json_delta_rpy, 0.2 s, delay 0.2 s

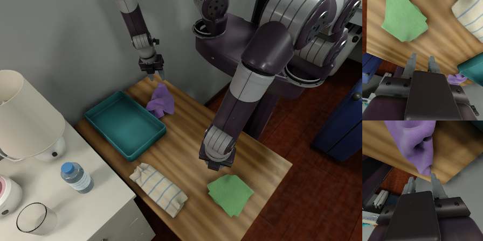R 230 -334 108, -22 0 -98, 58 -80 -13, 42. L 408 132 142, -20 -9 -98, 42 -91 0, 34. Base. Camera 706 275 790, -43 -42 -80, -68 73 -2

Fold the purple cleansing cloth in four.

{"right": {"position": {"x": -4.6, "y": -4.1, "z": -3.9}, "rotation": {"roll": 1.5, "pitch": -1.1, "yaw": 7.9}}}
